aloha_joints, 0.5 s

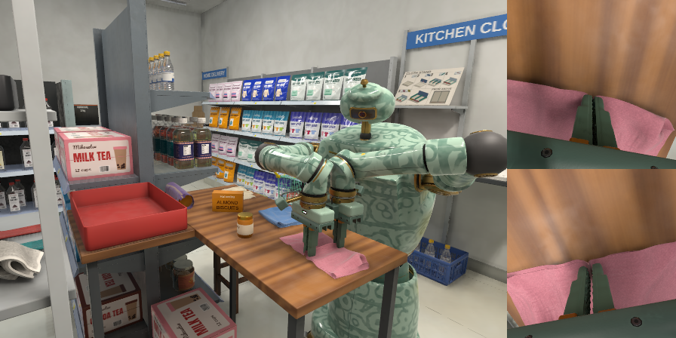R joints 118 -4 -91 69 -121 112 50, 574 76 15, 1 0 -100, -23 -97 0, 5. L joints 136 30 -108 119 132 -91 96, 475 99 15, 0 0 -100, 25 97 0, 2. Torso joints 107. Base. Camera 1176 509 374, -67 -72 -20, -74 68 2
[2.373, 0.527, -1.882, 2.083, 2.312, -1.582, 1.682, 0.02, 2.066, -0.070, -1.581, 1.209, -2.103, 1.946, 0.881, 0.05, 0.107, 0.000, 0.000, 0.000]

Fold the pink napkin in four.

[2.443, 0.531, -1.859, 2.060, 2.420, -1.631, 1.667, 0.01, 2.130, -0.073, -1.568, 1.189, -2.071, 1.995, 0.844, 0.00, 0.107, 0.000, 0.000, 0.000]
